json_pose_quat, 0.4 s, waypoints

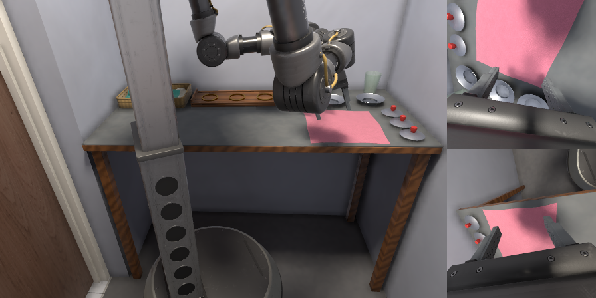R 416 -62 116, 32 -14 -94, -86 38 -35, 79. L 490 104 115, 31 -13 -94, -86 37 -34, 80. Base. Camera -156 -756 511, 25 81 -52, 94 -32 -5
{"right": {"position": [0.416, -0.062, 0.116], "rotation": [0.098, -0.539, 0.823, -0.147], "gripper": 0.079}, "left": {"position": [0.490, 0.104, 0.115], "rotation": [0.097, -0.542, 0.822, -0.143], "gripper": 0.080}, "base": [0.000, 0.000, 0.000]}

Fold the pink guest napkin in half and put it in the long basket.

{"right": {"position": [0.489, -0.061, 0.045], "rotation": [0.004, -0.537, 0.844, -0.006]}, "left": {"position": [0.566, 0.102, 0.045], "rotation": [0.005, -0.537, 0.844, -0.005]}}
